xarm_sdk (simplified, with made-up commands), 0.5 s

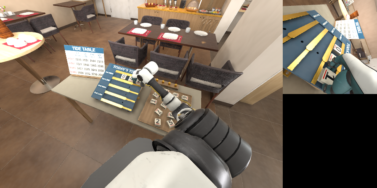R 506 -408 130, 16 -31 -94, 89 46 0, 35, tips 14 19 124, 24 69 125, 7 69 125, -10 43 56, -22 42 50. Base. Head -40 50. Camera 63 -55 674, 47 -41 -78, -64 -77 2
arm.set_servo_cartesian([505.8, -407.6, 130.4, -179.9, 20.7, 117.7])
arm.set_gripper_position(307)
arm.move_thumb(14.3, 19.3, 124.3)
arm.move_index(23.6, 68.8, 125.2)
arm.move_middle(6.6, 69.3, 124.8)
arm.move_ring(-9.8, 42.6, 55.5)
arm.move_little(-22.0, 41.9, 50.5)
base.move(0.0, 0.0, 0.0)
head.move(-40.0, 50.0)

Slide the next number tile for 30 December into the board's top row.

arm.set_servo_cartesian([544.4, -388.0, 129.0, -179.8, 19.2, 117.7])
arm.set_gripper_position(177)
arm.move_thumb(16.3, 40.2, 120.3)
arm.move_index(22.4, 59.5, 122.8)
arm.move_middle(6.0, 60.8, 122.2)
arm.move_ring(-10.0, 42.4, 55.6)
arm.move_little(-21.4, 41.4, 51.0)
base.move(0.0, 0.1, 0.0)
head.move(-39.8, 49.9)
